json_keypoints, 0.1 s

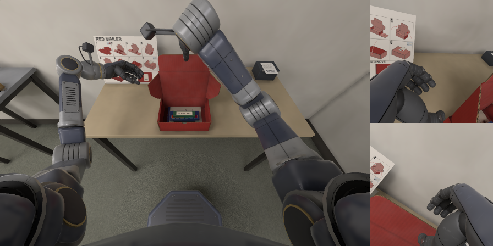R 584 -4 1084, 44 0 -90, 90 0 44, 44, tips 15 17 124, 21 77 126, 4 76 125, -12 77 121, -28 79 109. L 612 209 950, -7 -81 -58, -100 8 0, 45, tips 16 -17 125, 21 -77 125, 4 -77 126, -13 -78 122, -27 -79 109. Base. Head 0 55. Camera 106 1 1318, 57 0 -82, 0 -100 0
{"right": {"points": [531.6, -4.8, 1192.1, 555.3, -4.4, 1070.2, 613.0, -4.3, 1098.3], "thumb": [15.4, 17.2, 124.2], "index": [21.3, 76.5, 125.6], "middle": [3.5, 76.3, 125.3], "ring": [-12.0, 77.2, 121.5], "little": [-27.8, 79.1, 109.0]}, "left": {"points": [620.7, 306.9, 1018.7, 580.1, 211.9, 949.6, 644.6, 206.5, 949.4], "thumb": [15.5, -17.1, 124.5], "index": [21.1, -76.7, 125.4], "middle": [3.6, -76.8, 125.7], "ring": [-12.7, -77.5, 121.6], "little": [-27.4, -79.0, 109.0]}, "base": [0.0, 0.0, 0.000], "head": [-0.002, 0.961]}

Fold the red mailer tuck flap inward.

{"right": {"points": [537.9, -3.6, 1177.9, 567.8, -3.3, 1059.0, 612.7, -3.3, 1080.8], "thumb": [15.4, 24.7, 124.2], "index": [21.3, 70.7, 125.6], "middle": [3.5, 71.4, 125.3], "ring": [-12.0, 68.4, 121.5], "little": [-27.8, 73.2, 109.0]}, "left": {"points": [620.6, 306.9, 1018.5, 579.9, 211.8, 949.4, 644.5, 206.5, 949.1], "thumb": [15.8, -17.8, 124.5], "index": [20.9, -76.9, 125.8], "middle": [3.7, -77.7, 125.6], "ring": [-12.9, -78.2, 121.2], "little": [-27.9, -78.9, 109.5]}, "base": [0.0, 0.1, 0.000]}
